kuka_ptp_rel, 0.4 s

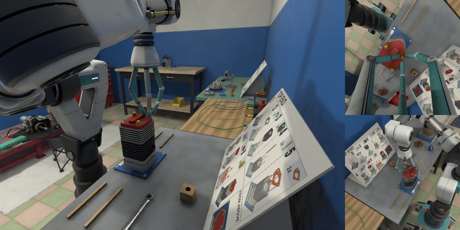R joints 114 23 -77 116 -67 100 -87, 327 12 193, 0 -1 -100, 100 8 0, 18, tips 0 -15 199, 13 8 199, -13 8 200. Torso joints 259. Camera 612 -451 392, -37 86 -36, 92 39 -2

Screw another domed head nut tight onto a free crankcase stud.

PTP_REL {A1 -1.70, A2 0.06, A3 1.06, A4 0.67, A5 -1.12, A6 0.42, A7 -44.67}
GRIP(17.2)
